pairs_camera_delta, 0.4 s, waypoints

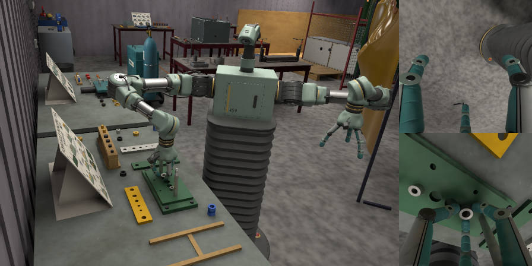R -147 174 1314, -10 87 48, -43 -47 77, 29, tips 0 -21 146, 20 11 147, -21 13 147. L 574 52 1256, -7 91 41, -99 -10 6, 142, tips 0 82 147, 71 -41 147, -71 -41 147. Base. Camera 753, 7 -91 -41

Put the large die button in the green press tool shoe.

R: position x=-2 y=-116 z=-44 rotation rx=+0.0 ry=-0.9 rz=-0.4 grip=+5 thumb thumb_x=+0 thumb_y=-4 thumb_z=+1 index index_x=+2 index_y=+1 index_z=+0 middle middle_x=-1 middle_y=+1 middle_z=+0 | L: position x=+0 y=+0 z=+0 | base forward=+0 left=+0 turn_left=+0.0
